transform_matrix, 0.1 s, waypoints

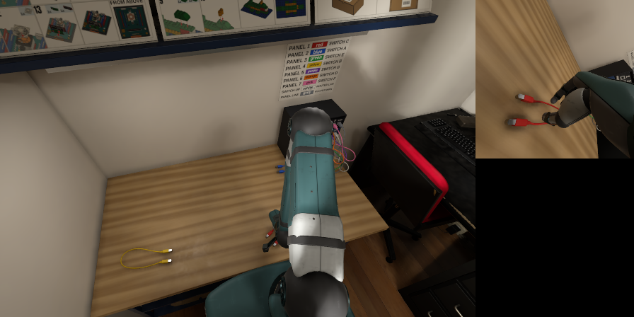R 359 -115 851, 0 -29 -96, 100 0 0, 14, tips 15 26 125, 16 66 125, 6 44 74. Base. Head -15 49. Camera 15 153 1737, 64 -17 -75, -26 -97 0
matrix: -0.002 1.000 0.004 0.359 0.958 0.003 -0.288 -0.115 -0.288 0.003 -0.958 0.851; gripper: 0.014; thumb: 0.015 0.026 0.125; index: 0.016 0.066 0.125; middle: 0.006 0.044 0.074
base: 0.000 0.000 0.000
head: -0.259 0.850

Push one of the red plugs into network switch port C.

matrix: 0.004 1.000 0.003 0.359 0.959 -0.003 -0.283 -0.114 -0.283 0.004 -0.959 0.852; thumb: 0.014 0.027 0.124; index: 0.015 0.067 0.126; middle: 0.006 0.043 0.074
